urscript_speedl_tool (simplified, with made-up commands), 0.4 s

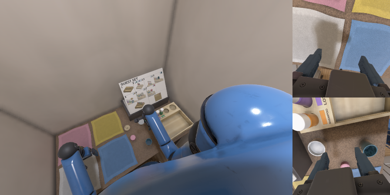R 14 774 346, 0 100 0, 49 0 -87, 65. L -376 764 111, 0 100 0, 87 0 50, 94. Base. Camera 911, 0 77 63, 100 0 0

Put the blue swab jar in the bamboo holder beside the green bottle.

right: speedl(in_tool([-0.072, 0.163, 0.034, 0.01, 0.02, 0.00]), a=5)
right: rq_move(61)
left: speedl(in_tool([0.000, 0.000, 0.000, 0.00, 0.00, 0.00]), a=5)
left: rq_move(0)
set_base([0.000, 0.000, 0.000])
